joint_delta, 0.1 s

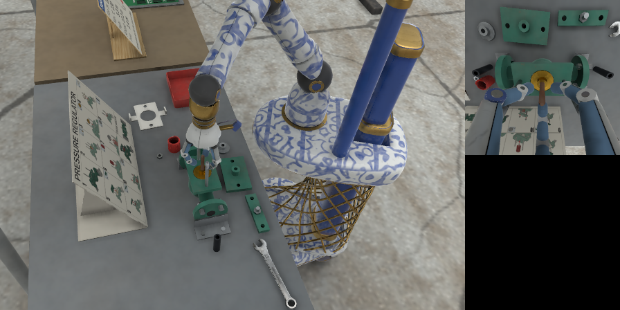R joints -8 33 59 97 -30 68 -10, 353 355 167, 0 0 -100, 10 100 0, 33, tips 0 -24 146, 21 12 147, -21 13 147. Torso joints 527. Base. Camera 221 1095 1063, 4 -65 -76, -99 -14 7

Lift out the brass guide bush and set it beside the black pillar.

R490519479529479455515501t500500500i500500500m499500500 B500500500
